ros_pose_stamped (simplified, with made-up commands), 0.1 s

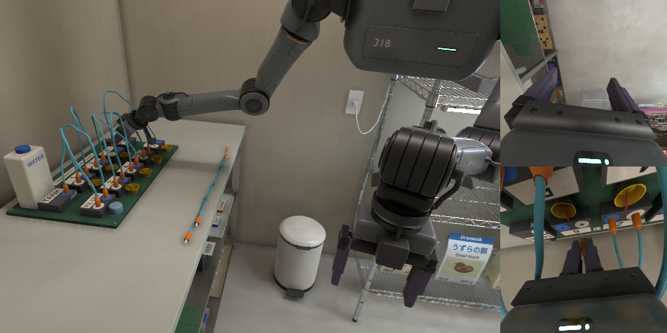R 65 -900 100, 7 -72 -69, 99 14 -4, 12. L 535 -31 226, 0 0 -100, 0 100 0, 94. Base. Camera 905 -124 590, -84 -25 -48, -32 95 6
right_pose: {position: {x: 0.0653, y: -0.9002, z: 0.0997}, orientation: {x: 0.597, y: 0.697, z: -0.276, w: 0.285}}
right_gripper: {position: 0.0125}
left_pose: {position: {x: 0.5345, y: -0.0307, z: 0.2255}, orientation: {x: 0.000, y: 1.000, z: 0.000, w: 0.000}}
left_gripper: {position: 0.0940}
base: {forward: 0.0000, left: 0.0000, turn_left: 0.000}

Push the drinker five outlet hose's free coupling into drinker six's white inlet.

right_pose: {position: {x: 0.0657, y: -0.9110, z: 0.0866}, orientation: {x: 0.601, y: 0.695, z: -0.274, w: 0.284}}
right_gripper: {position: 0.0003}
left_pose: {position: {x: 0.5344, y: -0.0306, z: 0.2255}, orientation: {x: 0.000, y: 1.000, z: 0.000, w: 0.000}}
base: {forward: 0.0001, left: 0.0000, turn_left: 0.000}
